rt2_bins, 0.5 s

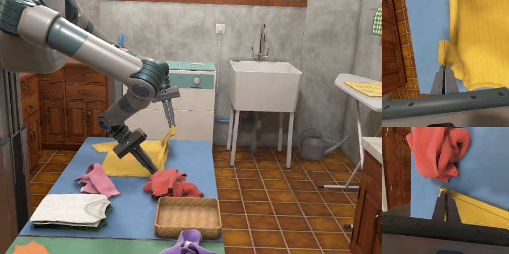R 473 -19 805, 64 -1 -76, -76 0 -64, 5. L 530 304 892, 25 -26 -93, -97 0 -26, 4. Base. Camera 598 -1600 1476, 1 95 -30, 100 0 3

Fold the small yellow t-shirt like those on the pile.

0 128 128 128 128 128 128 242 93 128 108 122 112 125 244 128 128 128
